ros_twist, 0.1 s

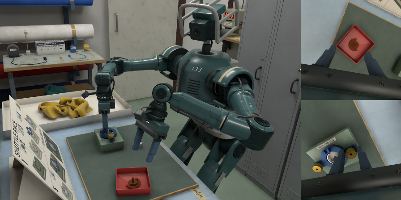R 493 -82 80, 0 1 -100, -37 -93 -1, 30. L 495 289 152, 36 5 -93, 14 -99 0, 70. Base. Camera 847 957 659, -45 -80 -39, -88 48 3

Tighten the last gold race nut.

right_twist: {linear: {x: 0.000, y: 0.000, z: 0.000}, angular: {x: 0.00, y: 0.01, z: 2.11}}
right_gripper: {position: 0.030}
left_twist: {linear: {x: 0.000, y: 0.000, z: 0.000}, angular: {x: 0.00, y: 0.00, z: 0.00}}
left_gripper: {position: 0.070}
cmd_vel: {linear: {x: 0.000, y: 0.000}, angular: {z: 0.00}}
